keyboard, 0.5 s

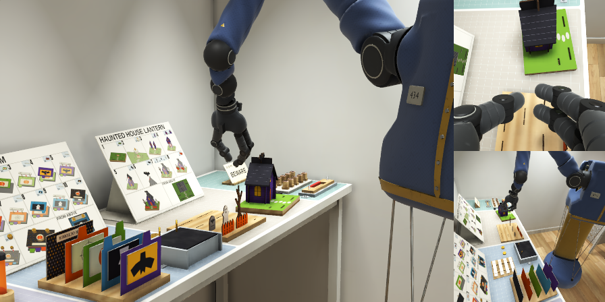R 18 365 2063, 11 89 44, 88 13 -47, 12, tips 0 -18 177, 15 17 178, -15 17 178. Base. Camera 551, 0 17 99, 100 0 0

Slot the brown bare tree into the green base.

> d13 f38 s20 i5 e4 l13
